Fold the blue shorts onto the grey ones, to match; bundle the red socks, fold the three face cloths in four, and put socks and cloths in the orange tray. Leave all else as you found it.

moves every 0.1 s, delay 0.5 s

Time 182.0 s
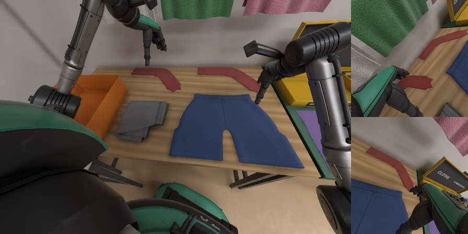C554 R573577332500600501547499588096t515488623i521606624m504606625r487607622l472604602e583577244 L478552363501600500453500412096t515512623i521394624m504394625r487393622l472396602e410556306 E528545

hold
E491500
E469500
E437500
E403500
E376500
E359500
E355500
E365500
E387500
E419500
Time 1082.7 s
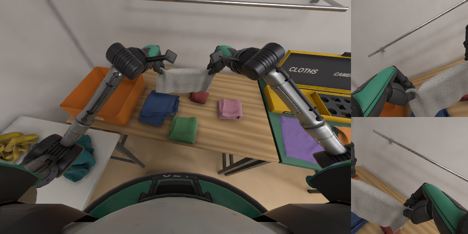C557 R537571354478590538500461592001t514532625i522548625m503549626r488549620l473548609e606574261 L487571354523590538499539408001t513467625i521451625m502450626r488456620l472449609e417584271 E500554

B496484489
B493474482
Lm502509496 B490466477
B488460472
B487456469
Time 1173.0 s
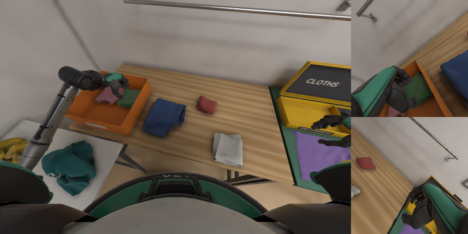C557 R627592292500597526500474597035t515522624i521572626m504572625r488572622l472574609e611488206 L442599349503599514479514403043t515482624i521423625m504424625r487423622l472421610e400584248 E500554

L544500480501499500500
L544500480500499500500
L542500481
L539500484
L534499486500500500500
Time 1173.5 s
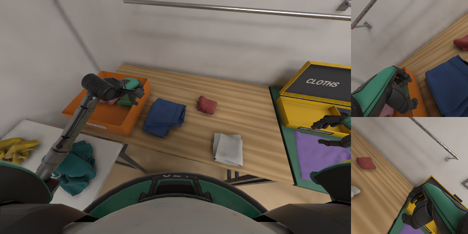C557 R627592292500597526500474597035t515522624i521572626m504572625r488572622l472574609e611488206 L463599339502599515482515403044t515483624i521423625m504424625r487423622l472421610e408590248 E500554

L520500491
L507500497
hold
hold
hold
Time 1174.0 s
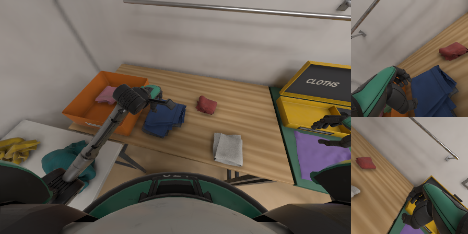C557 R627592292500597526500474597035t515522624i521572626m504572625r488572622l472574609e611488206 L484599330502599515483516403044t515483624i521423625m504424625r487423622l472421610e421596250 E500554

hold
B497498497
B489494487
B479488476
B473485469
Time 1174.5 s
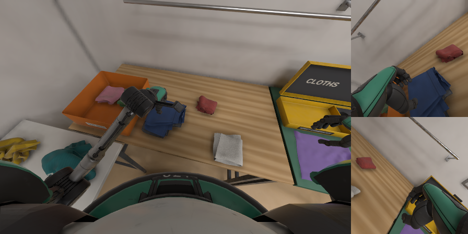C557 R627592292500597526500474597035t515522624i521572626m504572625r488572622l472574609e611488206 L486599329502599515483515403044t515483624i521423625m504424625r487423622l472421610e422596251 E500554

B473485469
B479489476
hold
hold
hold
hold
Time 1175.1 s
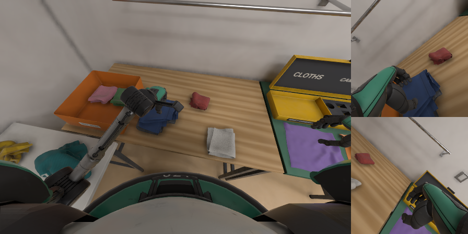C557 R627592292500597526500474597035t515522624i521572626m504572625r488572622l472574609e611488203 L486599329502599515483515403044t515483624i521423625m504424625r487423622l472421610e423596250 E500554

hold
hold
hold
hold
hold
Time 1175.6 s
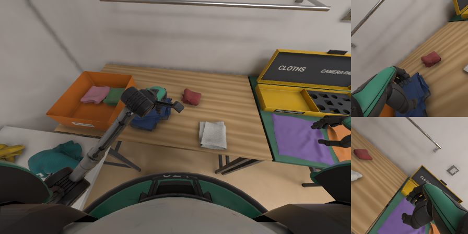C557 R627591292500597526500474597035t515522624i521572626m504572625r488572622l472574609e612488204 L487599328503599515483515403044t515483624i521423625m504424625r487423622l472421610e423596249 E500554

L511500499
L524500495
L533501492
L535503491500499500500
L537505490
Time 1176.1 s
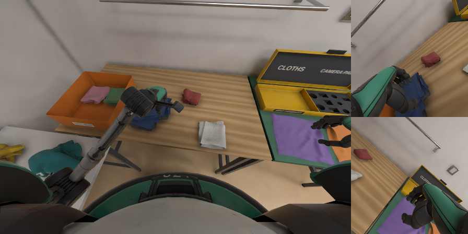C557 R627592292500597526500474597035t515522624i521572626m504572625r488572622l472574609e611488206 L486599329502599515483515403044t515483624i521423625m504424625r487423622l472421610e422596251 E500554

L540507489e521500511
L541510487e517498514
L541512485500499500500e521499508
L541513484e525502500
L540514483500500499500e526502497
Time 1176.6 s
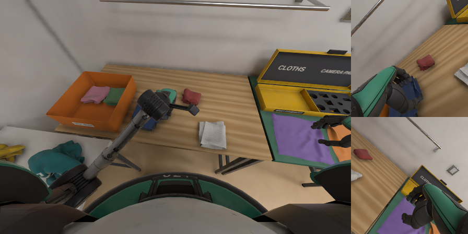C557 R627592292500597526500474597035t515522624i521572626m504572625r488572622l472574609e611488206 L500600326502599515484515403044t515483624i521423625m504424625r487423622l472421610e434598254 E500554

L538516482e524502495
L535516482e522501494
L532518481e519501493
L529521480501500500500e513499498
L525522480e507497507
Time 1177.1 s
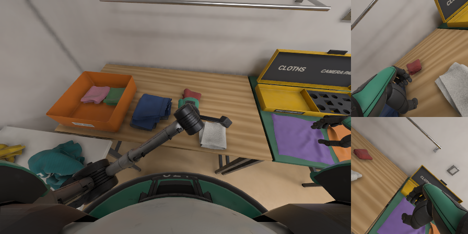C557 R627592292500597526500474597035t515522624i521572626m504572625r488572622l472574609e611488206 L522606318502599515485515402044t515483624i521423625m504424625r487423622l472421610e446598257 E500554

L521521481501500499500e504494513
L517521483e503495513
L513518486e504495510
L507511492500500500500e503498506
L503503497
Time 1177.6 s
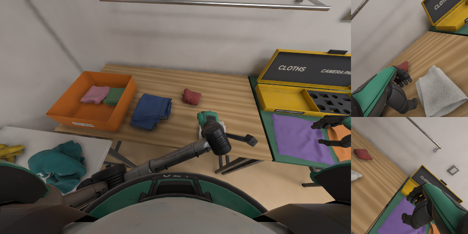C557 R627592292500597526500474597035t515522624i521572626m504572625r488572622l472574609e611488206 L540616308502599516485516402044t515483624i521423625m504424625r487423622l472421610e455598256 E500554

hold
hold
hold
L500502499
L500504498e498497505
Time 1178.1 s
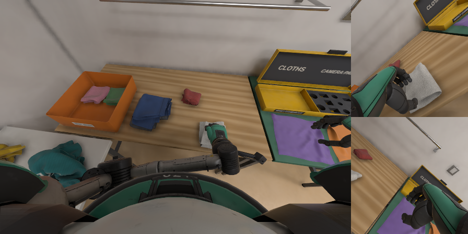C557 R627592292500597526500474597035t515522624i521572626m504572625r488572622l472574609e611488206 L547624301503598517485517403044t515483624i521423625m504424625r487423622l472421610e457596260 E500554

L500506498501500500500e497496508
L500505499e498497507
L500506499e498499505
L500505499e498498505
L501505498e499498504
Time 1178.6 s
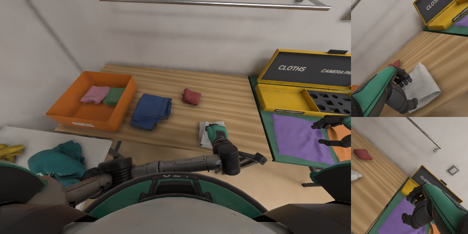C557 R627592292500597526500474597035t515522624i521572626m504572625r488572622l472574609e611488206 L547625301503599517485517403044t515483624i521423625m504424625r487423622l472421610e457595261 E500554

L501505498501501500500e499498504
L500506499e498498504
L500506500e499498504
L500505500e500499502
L500505499
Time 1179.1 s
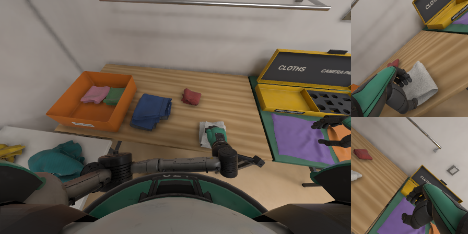C557 R627592292500597526500474597035t515522624i521572626m504572625r488572622l472574609e611488206 L547628300503598518485518403044t515483624i521423625m504424625r487423622l472421610e456594264 E500554

L500505499
L500506500
L500506500
L500505500
L500504500
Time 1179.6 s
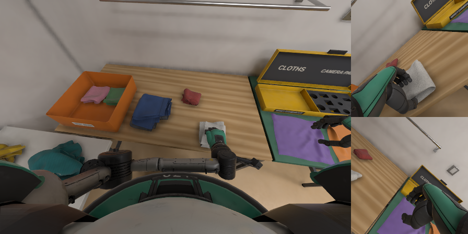C557 R627592292500597526500474597035t515522624i521572626m504572625r488572622l472574609e611488206 L547631300503598519484519403044t515483624i521423625m504424625r487423622l472421610e456594265 E500554

L500504500
L500504500
L499504500
Lt500501501
Lm500499501
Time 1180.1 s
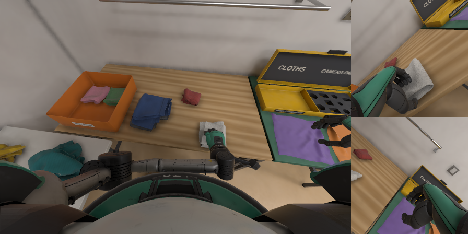C557 R627592292500597526500474597035t515522624i521572626m504572625r488572622l472574609e611488206 L548634300503598519484519403044t515483624i521423625m504424625r487423622l472421610e456594264 E500554

L500501500
hold
Li500501501
hold
L500502500
L500503500
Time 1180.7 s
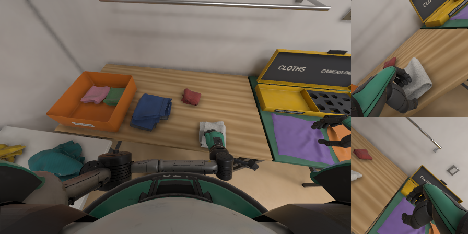C557 R627592292500597526500474597035t515522624i521572626m504572625r488572622l472574609e611488206 L548635300503598519484519403045t514484625i521423626m504423625r487423622l472421610e456594264 E500554

hold
Lm501499500
Li500500499
Lt501500499
hold
hold
Lt501499500
Li500501500
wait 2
Lt500496500i500504500m500504500r500505500l500503500
L500503500501500499500r500506500
L499503499502500499500t500496500i500504500m500505500l500503500
L499502497502500500500t500497500i500504500m500505500r500506500l500504500
L499503497502500500500t500497500i500504500r500506500
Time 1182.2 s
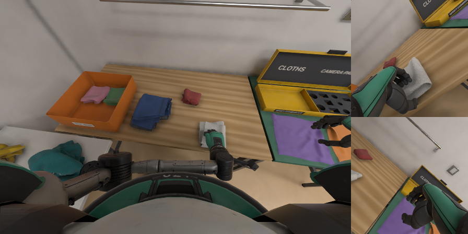C557 R627592292500597526500474597035t515522624i521572626m504572625r488572622l472574609e611488206 L548636300503598519484519403045t515483624i521423625m504423625r487423622l472421610e456594264 E500554

L499503497502500500500t500497500i500505500m500505500r500506500l500504500
L499503497503500500500i500505500m500505500r500506499l500504500
L499504498503500500500t500497501i500505500m500505500r500507499l500504500
L499504498504499499500i500505500m500505500r500506499l500505500
L499504497504499499500t500497501i500506500m500505500r500505500l500506500
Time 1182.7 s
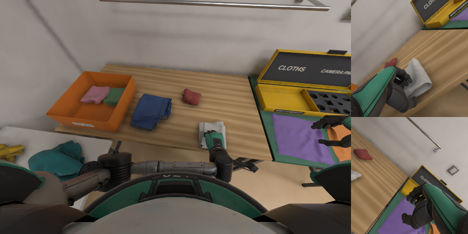C557 R627592292500597526500474597035t515522624i521572626m504572625r488572622l472574609e611488206 L548636299504597523484523404036t515479624i521426625m504428625r487430622l472426610e455594264 E500554

L499504497505500500500t500495500i500506500m500505500r500505500l500506500
L499504498506500500500t501495500i500506500m500506500r500505500l500506500
L498504498506500499500t501495500i500507500m500506500r500505500l500506500
L498504498505500499500t501495500i500508499m500506499r500506500l500506500
L499503498504500500500t500495500i500508499m500507499r500506500l500507500
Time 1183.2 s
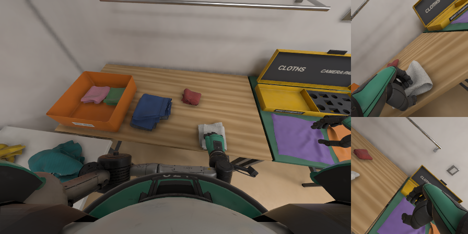C557 R627592292500597526500474597035t515522624i521572626m504572625r488572622l472574609e611488206 L548635298505596529485529406027t514474624i521432626m504433626r487438622l472432610e455595263 E500554

Lt500495500i500509499m500507499r500507499l500507499
L499503499t500494499r500507499l500507499
Lt500498499i500509499m500507499r501507499l500506500
Li500503499m500507499r501506499l500505500
Lt500497499i499505498m500503498r501503499l501502500
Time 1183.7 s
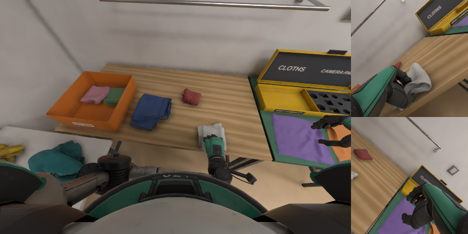C557 R627592292500597526500474597035t515522624i521572626m504572625r488572622l472574609e611488206 L547635297507592538485539409015t515469625i521438626m504440626r487444623l472442610e454595262 E500554

Lt501487497i499509497m500504498l501499500
Lt502478493i499514495m500506496r501502498
Lt503470489i499518493m500509496r501504498
Lr501505497
hold
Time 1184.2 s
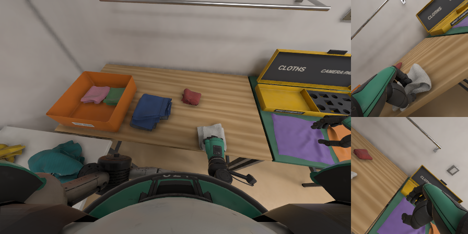C557 R627592292500597526500474597035t515522624i521572626m504572625r488572622l472574609e611488206 L547635297506592539485539409012t515470625i521441627m504443627r487449623l472451609e454595262 E500554

Li498517493l500501500
Lt503473489i498518493r501504498
Lm501509496
hold
L500499500
L500498500
L500496501498499500500
L500493502497499500500t503473489
L501490503r500503498
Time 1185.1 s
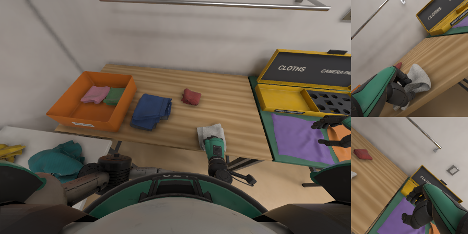C557 R627592292500597526500474597035t515522624i521572626m504572625r488572622l472574609e611488206 L547635297506592539485539409007t515466624i521443626m503444626r488449622l473450609e454595262 E500554

L501488505498500500500
L501486506498500501500
L501486506498500501500
L501486507498500500500
L501487508498500500500
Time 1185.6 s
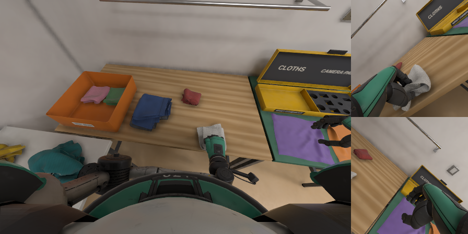C557 R627592292500597526500474597035t515522624i521572626m504572625r488572622l472574609e611488206 L547632297506593536486537408006t515465624i521443626m504444626r488449622l473450609e454595262 E500554

L501489509
L502490508499500500500l500501500
L501491508498499500500
L501492508
L501494506499500500500
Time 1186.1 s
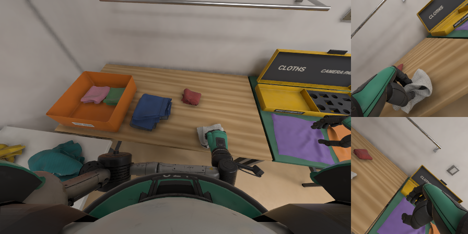C557 R627592292500597526500474597035t515522624i521572626m504572625r488572622l472574609e611488206 L548626301505594532485533407006t515465624i521443626m504444626r487449621l473450609e455594264 E500554

L500496504
L500498501
hold
hold
L500489506499500500500e501493511
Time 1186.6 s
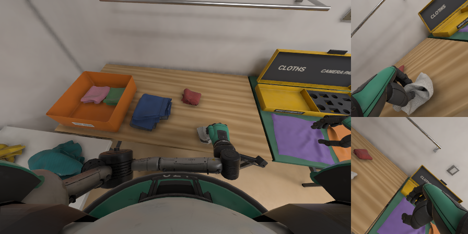C557 R627592292500597526500474597035t515522624i521572626m504572625r488572622l472574609e611488206 L548621305505595530486530406006t515465624i521444626m504444626r487449621l473451609e457593266 E500554

L500478513e502485524
L500473516498500501500e502479531
L499474516e502477531
L499474516498500500500e501477528
L498475515498500500500e499478524
L496476515e498479521
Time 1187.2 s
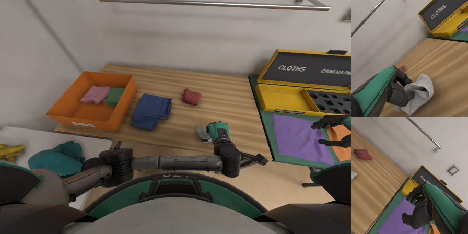C557 R627592292500597526500474597035t515522624i521572626m504572625r488572622l472574609e611488206 L549618307505596529486530406006t515465624i521444626m504444626r487449621l473451609e457590271 E500554

L495476515e496478521
L492477517500499500500e494479519
L487478519e491484515
L481477520500498500500e486489510
L476477521500497500500e482491508
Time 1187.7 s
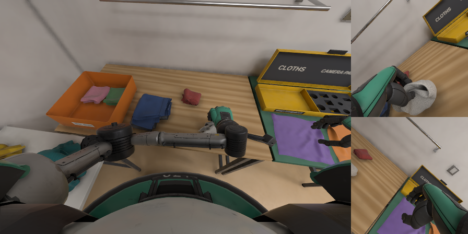C557 R627592292500597526500474597035t515522624i521572626m504572625r488572622l472574609e611488206 L548605314504596526485527405006t515465624i521444626m504445626r487449621l473451609e457578285 E500554

L470477522501496500500
L465478523501495500500
L461479523501494500500
L459480522501494500500
L458483520501494500500e470492502
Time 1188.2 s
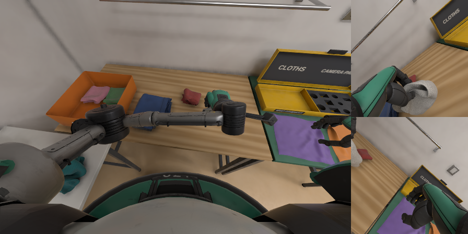C557 R627592292500597526500474597035t515522624i521572626m504572625r488572622l472574609e611488206 L541593324503596526487526404006t515465624i521444626m504445626r487449621l473451609e451570292 E500554

L457485518501493500500e470492500
L458488514501493500500m501509496e470494497
L459491511501493501500
L459495508501493501500i498518493
L459497507501493500500
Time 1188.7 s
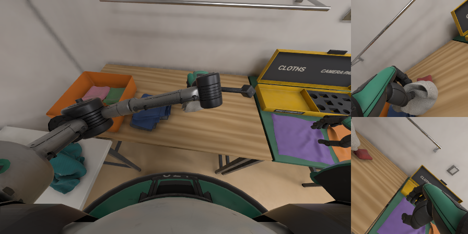C557 R627592292500597526500474597035t515522624i521572626m504572625r488572622l472574609e611488206 L522582336501596528496528404006t514465624i521444626m504444626r487449621l473451609e436567294 E500554

L458498506502492500500i499518493
L457497506502492501500e471495488
L456497505502491501500e471493487
L456497506502490501500e473494486
L455498506501490501500r501503499e474495484
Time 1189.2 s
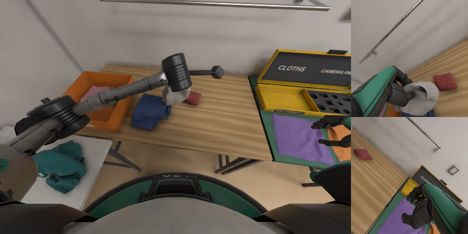C557 R627592292500597526500474597035t515522624i521572626m504572625r488572622l472574609e611488206 L499577342498595530508530405005t513465624i520444626m504445626r487449621l473451609e420565290 E500554

L454498506501490501500e474494483
L454498505502489501500e475493483
L454499505502489501500e476492482
L454499505502489501500e478491482
L454498505502489501500
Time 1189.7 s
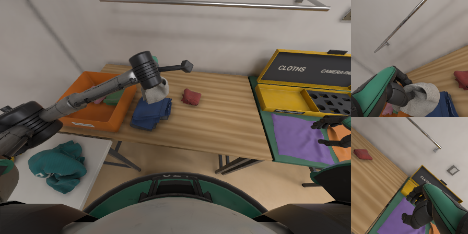C557 R627592292500597526500474597035t515522624i521572626m504572625r488572622l472574609e611488206 L476576346492594532522533408005t513465624i521445626m504444626r487449621l473451609e405563283 E500554

L456498505502490501500
L456499505502490501500
L456499504502489501500
L457499504502489502500
L459499504502490502500
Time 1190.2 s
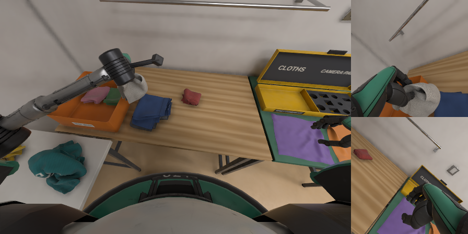C557 R627592292500597526500474597035t515522624i521572626m504572625r488572622l472574609e611488206 L451575349485593533539536415005t512465624i521445626m504444626r488448622l473451609e392558273 E500554

L461499504502491502500
L461500503501491501500
L461500502501491501500
L461501501502492501500
L461503500502492502500
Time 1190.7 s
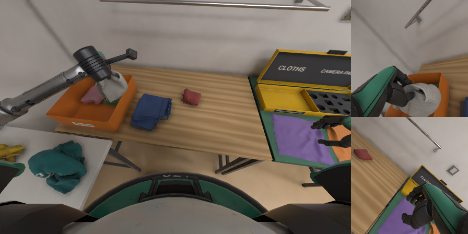C557 R627592292500597526500474597035t515522624i521572626m504572625r488572622l472574609e611488206 L428575352477592532553540425005t512465624i521445626m504444626r488448622l473451609e384554264 E500554

L460503498501491502500
L460504498501491501500
L461505497501492501500
L463506496501492501500
L464506496501492502500
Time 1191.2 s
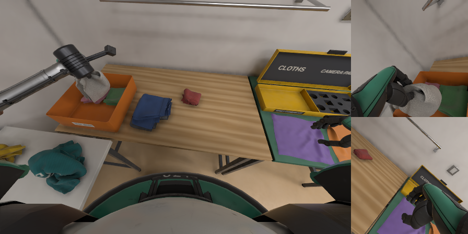C557 R627592292500597526500474597035t515522624i521572626m504572625r488572622l472574609e611488206 L407575353470590531563543435005t511465624i521445626m504444626r488447622l473451609e380549257 E500554

L466507496501493502500
L469507496501493502500
L472508496501493502500
L476508497502494502500
L480509497502494502500
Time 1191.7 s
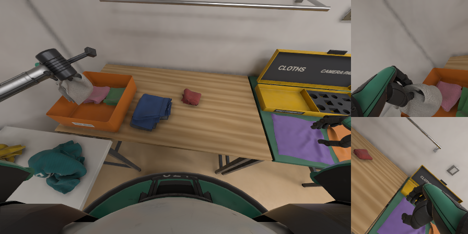C557 R627592292500597526500474597035t515522624i521572626m504572625r488572622l472574609e611488206 L386578351464589527572545447005t511465624i521445626m504444626r488447622l473451609e376545251 E500554

L483511498501494502500
L486513498501495503500
L488516498502496503500
L489518498502496503500
L491519499501496503500e503507505
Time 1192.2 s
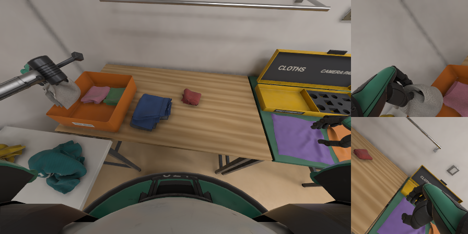C557 R627592292500597526500474597035t515522624i521572626m504572625r488572622l472574609e611488206 L371583350458588524576548456005t510465624i521445626m504444626r487447622l473451609e376543248 E500554

L493519499501497503500
L494518500501497503500
L496519500501498502500t508473489
L497517501
L498515500501499501500
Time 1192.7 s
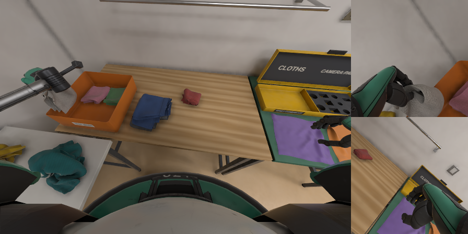C557 R627592292500597526500474597035t515522624i521572626m504572625r488572622l472574609e611488206 L363591349452585523577553464005t510465624i521445626m504444626r487447622l473451609e377547250 E500554

L498510500
hold
hold
hold
hold
